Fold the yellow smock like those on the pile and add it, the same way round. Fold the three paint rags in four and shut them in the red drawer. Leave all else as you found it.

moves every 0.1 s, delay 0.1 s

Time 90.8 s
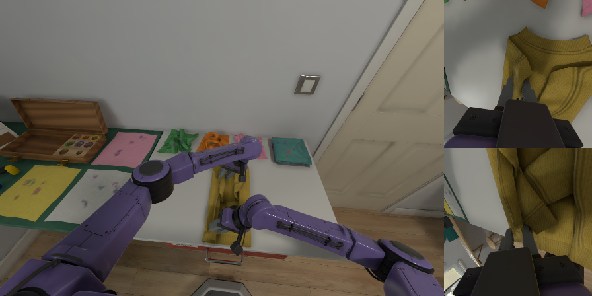C545 R494657301439579506578561492022e606618266 L503655356456590504590544492023e457591309 E506546

R514499499e511497490 L516500498
R513498498 L515500498
R514494499 L512494499
R520485500 L509482499
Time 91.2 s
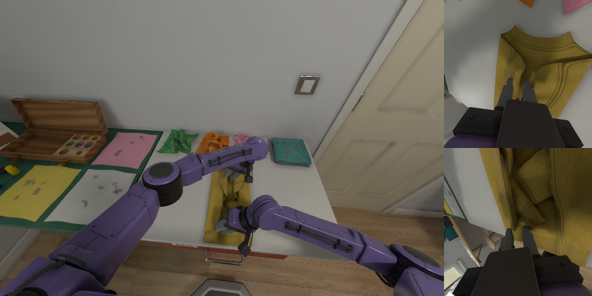C545 R499657301439579506578562492022e610616263 L509656355456590504589544492023e464591307 E506546

R524477501 L506472500500501500500e501489502
R527473502 L504470499e497490502
R528474503500498499500 L502474500499504499503e492490503
R527478505501494497500 L500480501498508497500e486492505
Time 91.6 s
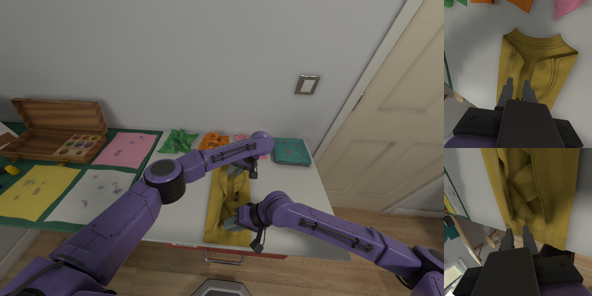C545 R508650301439579506578562492022e616610260 L512647355456590504589544491023e465588308 E506546

R527484508503490494504 L498485501496513495500
R527487510504486491500e505485504 L496488502496515494500
R528487513505484489503e503486507 L493489502495516494505
R530487515505482488500e501487510 L490489502495517494500
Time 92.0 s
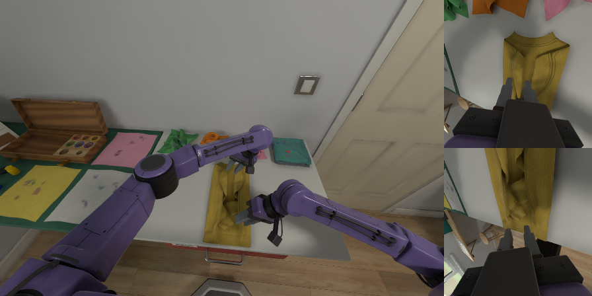C545 R518643303443582503582557503026e621603259 L511641355462592507589538477026e459586310 E506546

R531488518505481488503 L487490503495518494500
R531489521505481488500 L483490504495518493500
R530490525505481488503 L480491504495518493505
R530491528505481488500 L476492504495518493500e464509500
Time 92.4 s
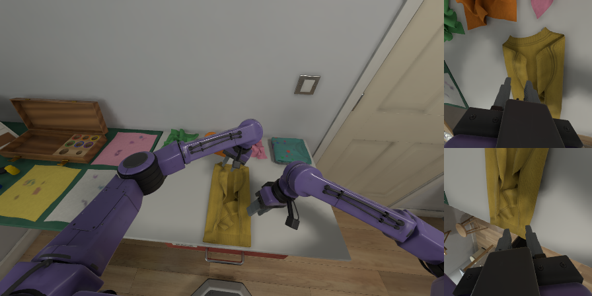C545 R529638309456590497586544525032e621597262 L507637356472595509584529455031e448586312 E506546

R529492531505481488503e490492518 L473494504495518493503
R527493533505482488500e489492519 L470495505495518494500
R525494535505482488503e487494520 L467495506495517494503
R523494537505483488500e485494521 L465496506495517494500
